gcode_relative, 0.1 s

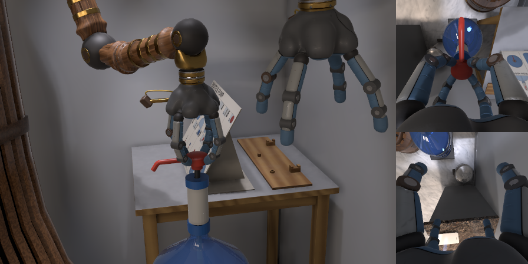R 879 -114 386, 4 8 -100, 95 -31 1, 195, tips 0 -110 179, 109 0 179, 0 109 179, -109 0 179. L 586 36 216, 1 0 -100, -97 26 -1, 45, tips 0 30 177, 31 0 178, -1 -35 178, -34 0 178. Base. Camera 946 -871 605, -34 88 -32, 94 35 -3

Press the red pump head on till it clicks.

T2 G91 G1 X0.0 Y0.0 Z0.0 A0.0 B0.0 C0.0 S30.7
